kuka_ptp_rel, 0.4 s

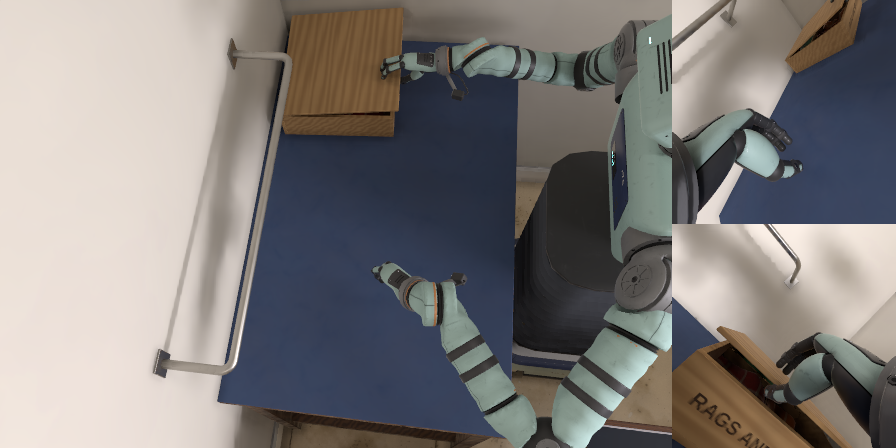R joints 9 28 3 116 24 -43 28, 549 -312 122, 67 3 -74, 74 3 67, 27, tips 13 19 105, 18 59 105, 3 59 105. L joints 42 65 -37 118 73 -63 40, 500 191 122, 11 -8 -99, -81 57 -14, 24, tips 13 -21 105, 18 -58 105, 3 -58 105. Torso joints 227. Base. Camera 455 568 1364, 13 -37 -92, -99 -13 -9

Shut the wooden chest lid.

R: PTP_REL {A1 -1.07, A2 -0.42, A3 -0.28, A4 -0.57, A5 -0.95, A6 1.95, A7 -0.70}
R: GRIP(25.5)
L: GRIP(24.6)
